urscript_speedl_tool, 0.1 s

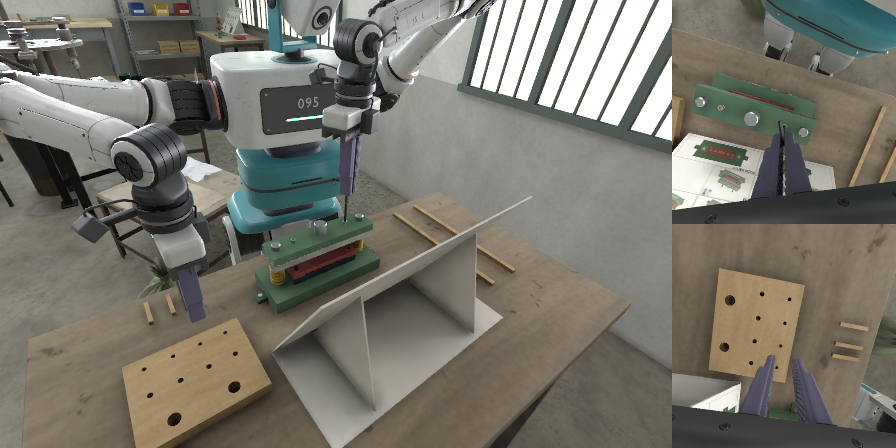R -212 431 371, -1 100 0, -59 0 81, 25. L 36 332 599, 0 100 -1, 52 1 86, 4. Base. Camera 539, 2 58 82, 100 -4 0

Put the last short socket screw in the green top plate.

speedl(in_tool([0.000, 0.000, 0.000, 0.00, 0.00, 0.00]), a=5) # right
rq_move(204) # right
speedl(in_tool([0.004, -0.005, 0.006, -0.03, 0.02, 0.73]), a=5) # left
rq_move(255) # left
set_base([0.000, 0.000, 0.00])
